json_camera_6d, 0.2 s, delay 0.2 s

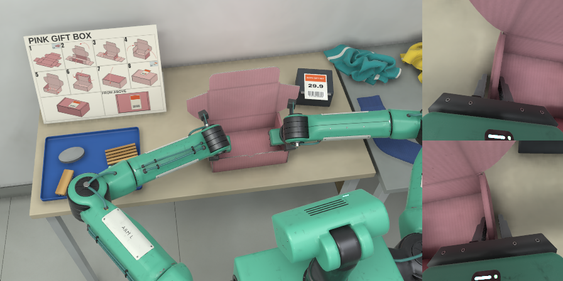R 229 2 1547, -5 16 98, 99 -13 8, 26. L -3 32 1528, -6 15 99, 99 -12 8, 26. Base. Camera 1286, -1 -58 -81
{"right": {"position": [0.229, 0.002, 1.547], "rotation": [-0.137, -0.978, 0.156, 0.989, -0.127, 0.075], "gripper": 0.026}, "left": {"position": [-0.003, 0.032, 1.528], "rotation": [-0.135, -0.980, 0.145, 0.989, -0.125, 0.076], "gripper": 0.026}, "base": [0.000, 0.000, 0.000]}

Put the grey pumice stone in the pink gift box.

{"right": {"position": [0.237, 0.002, 1.481], "rotation": [-0.142, -0.980, 0.136, 0.988, -0.133, 0.075], "gripper": 0.026}, "left": {"position": [-0.011, 0.021, 1.435], "rotation": [-0.128, -0.984, 0.125, 0.990, -0.119, 0.073], "gripper": 0.026}, "base": [0.000, 0.000, 0.000]}
